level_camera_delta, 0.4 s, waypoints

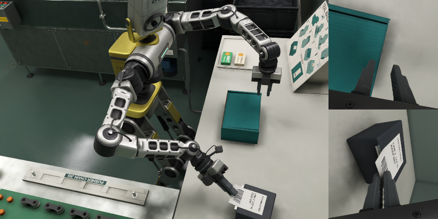R 129 986 559, 66 51 -55, 47 -85 -23, 5. L 323 919 983, 0 100 0, 97 0 -26, 28. Base. Camera 1072, -8 70 71, 99 11 0

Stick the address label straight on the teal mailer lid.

R500499500500500500495 L500500500 B500500500
